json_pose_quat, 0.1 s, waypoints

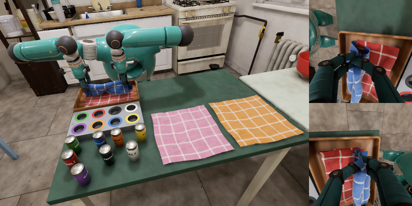R 387 -239 67, -22 0 -98, -97 -1 22, 0, tips 0 -6 146, 12 5 148, -12 5 147. L 401 -53 68, -21 -1 -98, 98 1 -21, 0, tips 0 -9 140, 12 -21 144, -12 -18 147. Base. Camera 1131 -19 480, -78 12 -61, 20 98 -6
{"right": {"position": [0.387, -0.239, 0.067], "rotation": [0.080, 0.705, -0.700, -0.078], "gripper": 0.000, "thumb": [0.000, -0.006, 0.146], "index": [0.012, 0.005, 0.148], "middle": [-0.012, 0.005, 0.147]}, "left": {"position": [0.401, -0.053, 0.068], "rotation": [0.073, -0.698, -0.708, 0.077], "gripper": 0.000, "thumb": [0.000, -0.009, 0.140], "index": [0.012, -0.021, 0.144], "middle": [-0.012, -0.018, 0.147]}, "base": [0.000, 0.000, 0.000]}

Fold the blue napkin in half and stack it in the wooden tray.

{"right": {"position": [0.404, -0.239, 0.055], "rotation": [0.109, 0.701, -0.696, -0.109], "thumb": [0.000, 0.026, 0.125], "index": [0.012, -0.021, 0.132], "middle": [-0.012, -0.021, 0.133]}, "left": {"position": [0.418, -0.053, 0.057], "rotation": [0.103, -0.694, -0.704, 0.107], "thumb": [0.000, -0.025, 0.127], "index": [0.012, -0.009, 0.140], "middle": [-0.012, 0.007, 0.135]}, "base": [0.000, 0.001, 0.000]}
